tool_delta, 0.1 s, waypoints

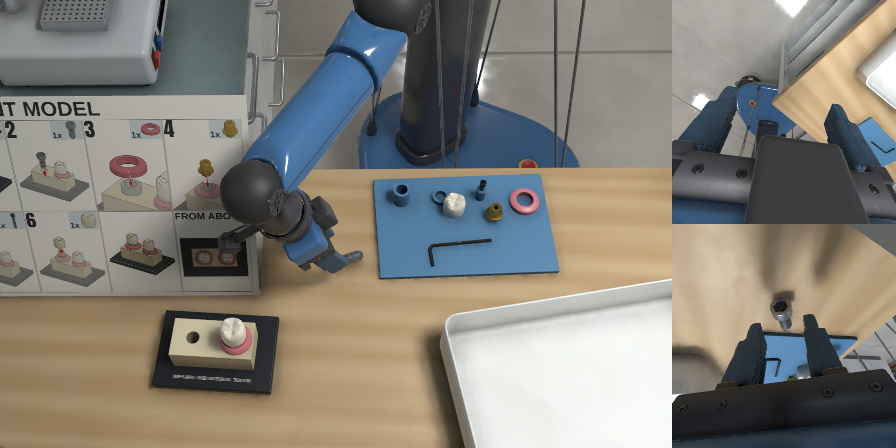R -20 981 534, 38 91 16, -39 0 92, 40. L 644 773 571, 0 100 0, -83 0 -56, 94. Base. Camera 1039, -1 86 51, 100 1 0

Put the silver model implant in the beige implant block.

R502500506500501501500 L500500500 B500500500
